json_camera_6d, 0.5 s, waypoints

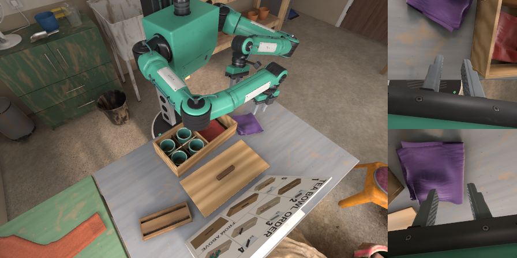R 309 -90 943, -5 63 78, 91 -28 29, 43. L 197 -189 960, -5 83 55, -81 29 -51, 28. Base. Camera 800, -3 -60 -80
{"right": {"position": [0.309, -0.090, 0.943], "rotation": [-0.401, -0.726, 0.559, 0.915, -0.284, 0.288], "gripper": 0.043}, "left": {"position": [0.197, -0.189, 0.960], "rotation": [0.590, 0.469, -0.658, -0.806, 0.294, -0.513], "gripper": 0.028}, "base": [0.000, 0.000, 0.000]}

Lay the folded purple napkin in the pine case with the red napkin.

{"right": {"position": [0.319, -0.096, 0.952], "rotation": [-0.361, -0.738, 0.570, 0.932, -0.276, 0.233], "gripper": 0.043}, "left": {"position": [0.197, -0.189, 0.960], "rotation": [0.590, 0.470, -0.657, -0.806, 0.294, -0.513], "gripper": 0.028}, "base": [0.000, 0.000, 0.000]}
